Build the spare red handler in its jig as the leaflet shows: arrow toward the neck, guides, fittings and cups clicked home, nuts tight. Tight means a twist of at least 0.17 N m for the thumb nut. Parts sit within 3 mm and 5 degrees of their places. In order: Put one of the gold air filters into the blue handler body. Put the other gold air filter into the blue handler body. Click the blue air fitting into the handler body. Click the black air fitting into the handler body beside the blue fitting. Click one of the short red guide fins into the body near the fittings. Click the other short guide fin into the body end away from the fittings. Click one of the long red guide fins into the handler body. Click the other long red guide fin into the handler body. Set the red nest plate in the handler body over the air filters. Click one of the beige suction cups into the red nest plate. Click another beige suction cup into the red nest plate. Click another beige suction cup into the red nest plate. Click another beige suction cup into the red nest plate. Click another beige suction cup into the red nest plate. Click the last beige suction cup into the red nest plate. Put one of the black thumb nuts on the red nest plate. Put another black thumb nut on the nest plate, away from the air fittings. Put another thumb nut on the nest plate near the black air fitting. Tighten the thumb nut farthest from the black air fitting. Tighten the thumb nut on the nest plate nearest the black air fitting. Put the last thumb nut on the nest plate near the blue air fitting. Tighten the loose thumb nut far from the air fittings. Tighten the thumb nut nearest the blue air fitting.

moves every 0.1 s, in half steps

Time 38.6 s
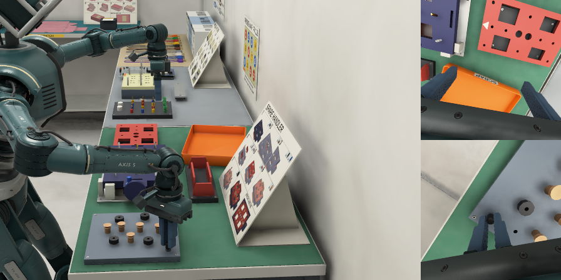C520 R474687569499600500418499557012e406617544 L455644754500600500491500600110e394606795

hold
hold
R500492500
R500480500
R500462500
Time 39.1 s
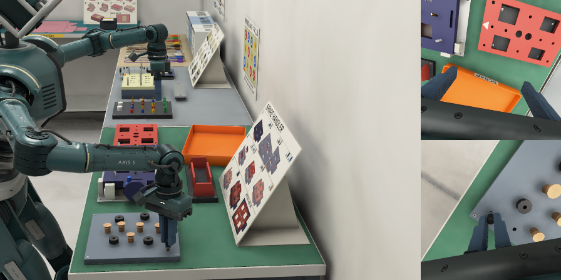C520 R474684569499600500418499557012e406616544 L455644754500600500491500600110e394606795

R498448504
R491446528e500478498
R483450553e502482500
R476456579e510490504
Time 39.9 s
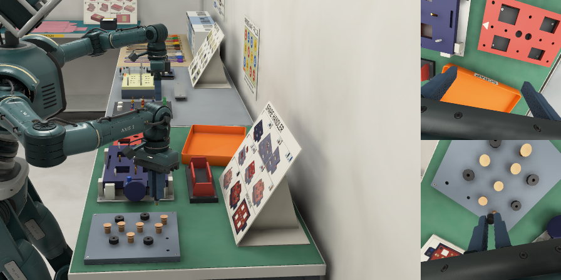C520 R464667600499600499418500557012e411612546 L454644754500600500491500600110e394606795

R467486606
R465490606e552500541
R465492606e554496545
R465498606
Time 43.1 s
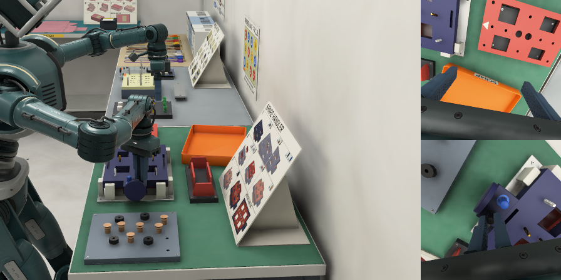C520 R450675644499600500418499557012e434619571 L455644754500600500491500600110e394606795

R500500500500500500514 L517512475500500500460
R500502500500500500512 L532518454500500500460
L545520434500500500460
L554524423500500500460e573502450
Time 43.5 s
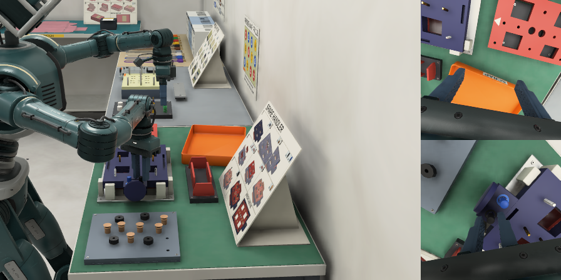C520 R450675644499600500418499557024e434619571 L461647744500600500491500600081e403607790

L560526417500500500460e573502442
L560526415500500500460e571506433
R500498500 L560528415498500500460e567508431
R502484500 L560530415
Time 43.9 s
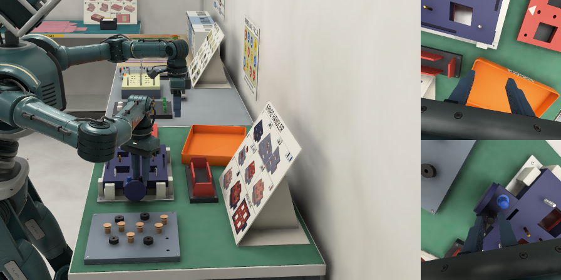C520 R450675644499600500418499557024e434619571 L474654726499600500491500600049e419608776

R504472500500502500505e504480502 L558534419
R524470501500512500500 L556540421
R546476504500524500500 L554546425
R562486507500532500497 L545550438
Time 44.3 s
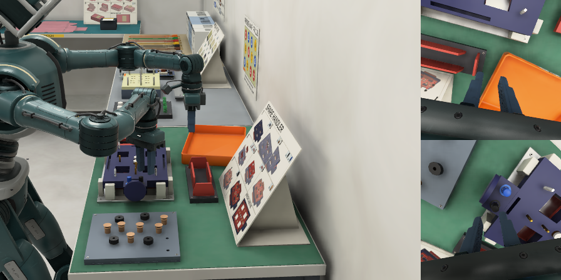C520 R455670644499600500424500564029e435616572 L486662709499600500491500600027e430611758

R568492509502536500500 L534552452
R570498509502536500500 L521544473
R568502509500536500500 L509530488
R568504509500536498500 L502516498
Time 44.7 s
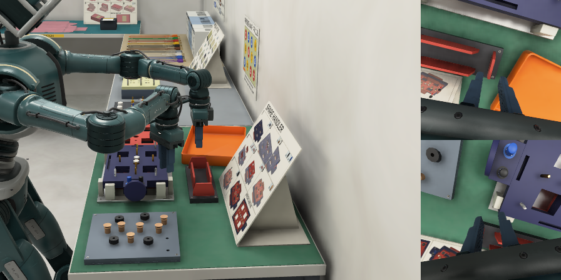C520 R470669646499600500444499583026e439616578 L491671701499600500491500600027e433616749

R570506509500538498500
R570508509500538500500e516496539
R570510509500538500500
R568514509500536498500
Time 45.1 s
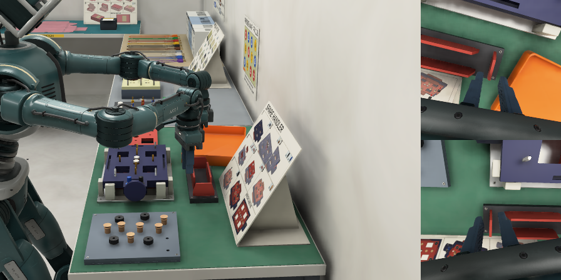C520 R486671648499600501470499595026e442616587 L491672701500600500491500600027e433616749

R560520507500534498500
R544522504500526498500
R526520503500516498500
R512512501500508498500
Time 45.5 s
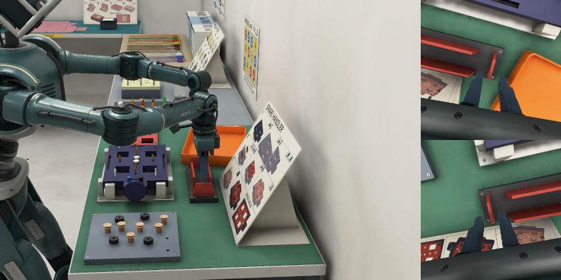C520 R495675649499600501489499599026e444618594 L491672701500600499491501600027e433616750

hold
R500500500500500500500
hold
hold
R498510500 L500514502
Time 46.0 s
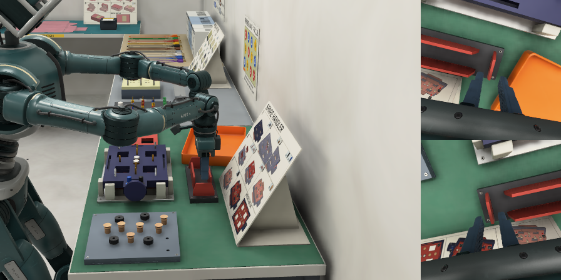C520 R496676649500600501490499600026e444618595 L491672701500600499491501600027e433616750

R498520498500502500500 L500528502502502502500
R500532498500502502500 L502544502e502510490
R500538498 L502552500502502500500e500514492
R500532500 L500544500e500520494
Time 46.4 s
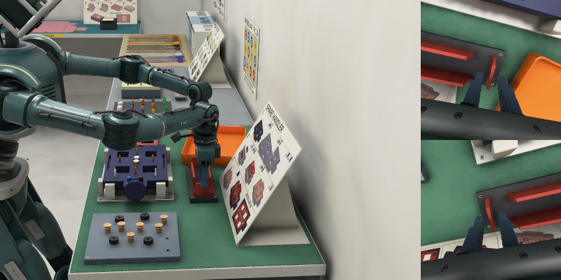C520 R496683649499600500491499600026e444621595 L491682702499600501493499600027e433619748

R500520500 L500530500
R500512500 L500516500
hold
hold
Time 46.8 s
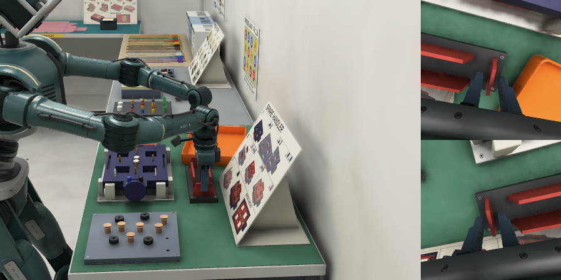C520 R496685649499600501491499600026e444623596 L491685702499600501493499600027e433621748

R500500502500500500474 L500500500500500500473
hold
R500500500
hold
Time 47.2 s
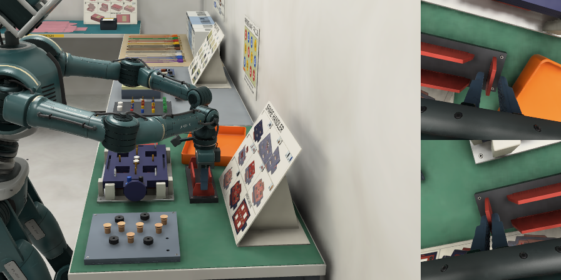C520 R496685649499600501491499600005e444623596 L491685702499600501493499600021e433621748

hold
hold
hold
hold
hold
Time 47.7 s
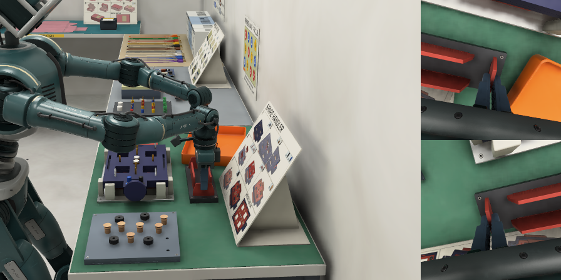C520 R496685649499600501491499600005e444623596 L491685702499600501493499600005e433621748

hold
R500488500 L500488500
R498472500 L498472500
R488448499 L486448505
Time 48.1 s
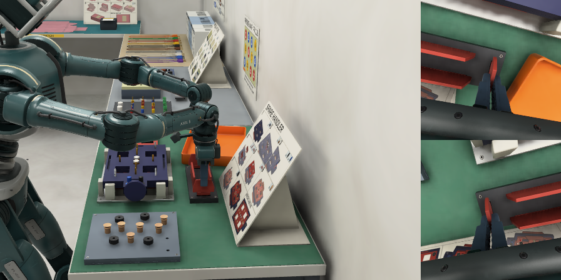C520 R495681649499600501491499600005e444621595 L491681702499600501493499600005e433620748

R472434501e501462478 L469430513
R450430504e496462466 L445428521
R430440503 L425436526
R416452502 L412448532
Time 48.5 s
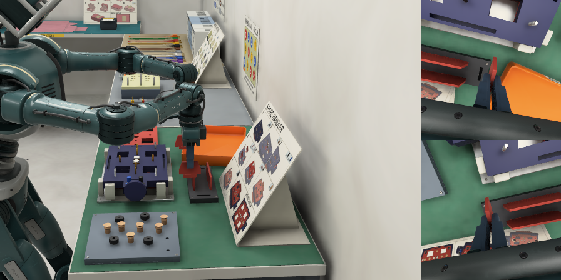C520 R483667649499600501491499600005e443615588 L478666707500600501493499600005e429614760

R410464504 L408460534
R404476503 L404472537e452486572
R402486503500500500500 L400482537e451486566
R402498503 L398494537
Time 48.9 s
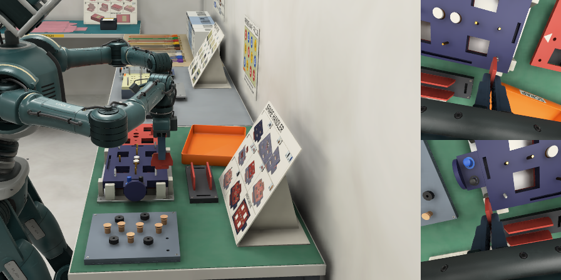C520 R462662650500600501491499600005e439613579 L457660715500600501493499600005e418611776

R404508505 L402504537
R420518506 L416520532
R438528503 L435534525
R462530502e496510494 L459536514
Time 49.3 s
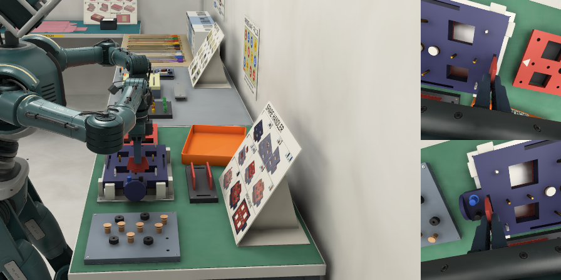C520 R446666651499600501491499600005e438616576 L440665721500600501493499600005e407613787

R484524501 L484528505
R496514502 L496516502
R498506500
L500500500
hold
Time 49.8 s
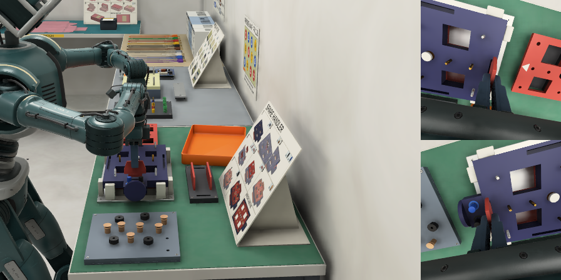C520 R445669651499600501491499600005e437617576 L439668721499600501493499600005e405615788

hold
R502502500 L500502500
R502504498 L502506498
R500508498 L502506498
R500510500 L502506498500500498500
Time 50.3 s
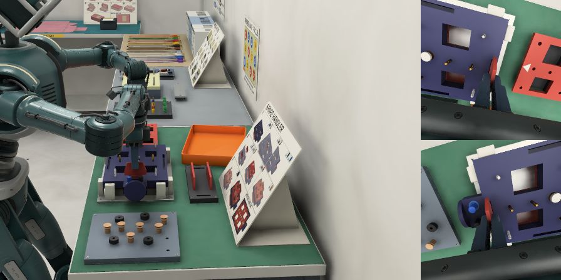C520 R445670651499600501491499600005e437618576 L440669721500600501493499600005e406615788

R500512500 L500508498
R500514500 L500512500
R500516500 L500514500
R500516500 L500516500
